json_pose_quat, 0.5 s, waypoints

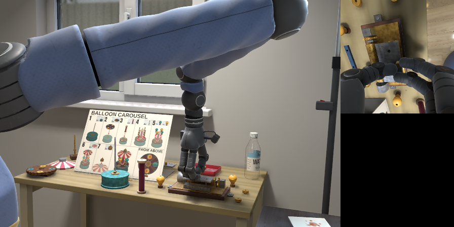R 750 -341 64, 12 -1 -99, -99 12 -12, 0, tips 0 -12 160, 15 13 162, -15 3 157. Camera -418 -803 446, 89 43 -14, 43 -90 2
{"arm": {"position": [0.750, -0.341, 0.064], "rotation": [0.044, -0.663, 0.746, -0.043], "gripper": 0.000, "thumb": [0.000, -0.012, 0.160], "index": [0.015, 0.013, 0.162], "middle": [-0.015, 0.003, 0.157]}}

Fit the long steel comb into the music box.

{"arm": {"position": [0.750, -0.340, 0.051], "rotation": [0.044, -0.663, 0.746, -0.044], "thumb": [0.000, -0.004, 0.155], "index": [0.015, 0.000, 0.154], "middle": [-0.015, 0.002, 0.156]}}
